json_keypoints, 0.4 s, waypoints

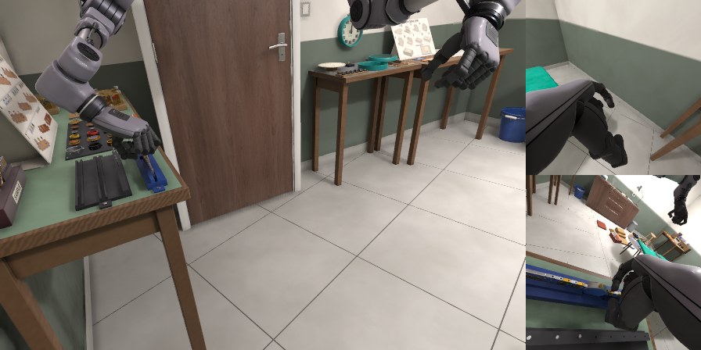R 316 -446 897, -1 4 -100, 20 98 4, 3, tips 15 33 108, 22 58 105, 5 44 74, -11 40 66, -27 38 59. L 608 107 1056, -28 -57 -77, -93 35 7, 32, tips 15 -14 109, 24 -79 111, 5 -43 74, -11 -40 66, -27 -38 59. Base. Camera 1064 -370 1197, -85 26 -47, 32 94 -6
{"right": {"points": [317.1, -450.4, 1017.3, 314.2, -456.7, 897.0, 318.8, -434.3, 897.9], "thumb": [15.3, 32.8, 108.0], "index": [22.0, 57.9, 104.9], "middle": [5.0, 43.6, 74.0], "ring": [-11.3, 39.7, 65.8], "little": [-27.1, 37.7, 59.3]}, "left": {"points": [641.2, 175.1, 1148.8, 583.6, 115.9, 1058.0, 632.0, 97.4, 1054.2], "thumb": [15.2, -13.9, 109.4], "index": [23.8, -78.6, 110.6], "middle": [5.0, -43.3, 74.2], "ring": [-11.3, -39.8, 65.9], "little": [-27.1, -38.0, 59.2]}, "base": [0.0, 0.0, 0.000]}

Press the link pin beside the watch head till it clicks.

{"right": {"points": [316.1, -451.5, 1010.4, 313.1, -459.6, 890.1, 317.9, -436.0, 890.8], "thumb": [15.2, 32.9, 108.0], "index": [22.0, 61.4, 112.2], "middle": [5.0, 43.6, 74.2], "ring": [-11.5, 39.7, 66.0], "little": [-27.3, 37.6, 59.4]}, "left": {"points": [640.1, 174.7, 1148.7, 582.3, 115.4, 1058.0, 631.1, 96.8, 1054.1], "thumb": [15.3, -13.8, 109.4], "index": [23.4, -78.8, 110.4], "middle": [5.0, -43.3, 74.3], "ring": [-11.3, -39.8, 66.0], "little": [-27.2, -37.9, 59.3]}, "base": [0.1, -0.2, 0.000]}
